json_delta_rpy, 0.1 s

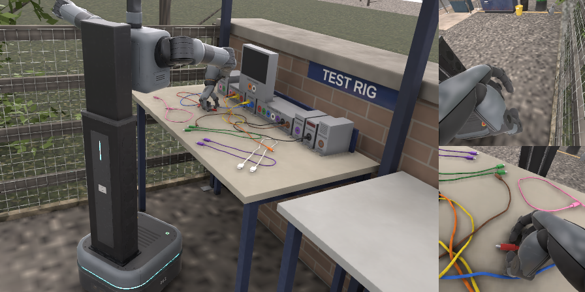R 514 -125 841, 8 -47 -88, -94 27 -22, 10, tips 17 28 108, 26 65 109, 6 44 75, -13 40 67. L 281 438 991, 5 47 -88, 97 18 15, 18, tips 17 -22 108, 26 -71 109, 6 -44 74, -13 -41 66. Base. Camera -1252 -1207 1568, 79 46 -41, 53 -85 7

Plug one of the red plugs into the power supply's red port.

{"right": {"position": {"x": -0.1, "y": 0.2, "z": -1.2}, "grip": 0.06, "index": {"index_x": -0.1, "index_y": -1.3, "index_z": 0.0}}}
